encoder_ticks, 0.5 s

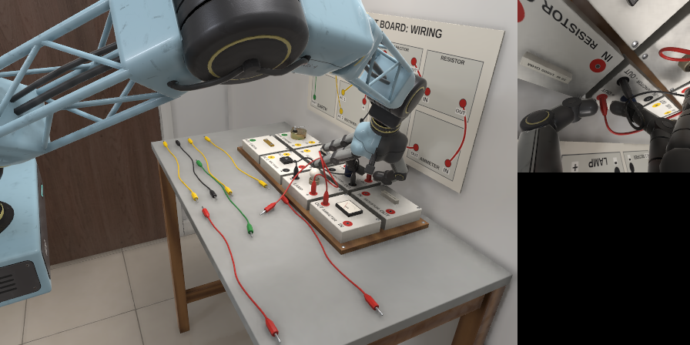R joints 45 62 60 87 142 -43 71, 877 -25 61, 26 38 -89, -59 79 17, 17, tips 0 -21 158, 30 124 157, 0 19 160, -30 122 159. Torso joints 479. Camera 241 -652 503, 42 79 -46, 89 -46 0
2560,2755,2735,3033,3661,1557,2854,17,0,-21,158,30,124,157,0,19,160,-30,122,159,479

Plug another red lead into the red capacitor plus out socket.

2550,2720,2722,3054,3639,1580,2877,17,0,-21,158,30,125,156,0,20,160,-30,126,156,479
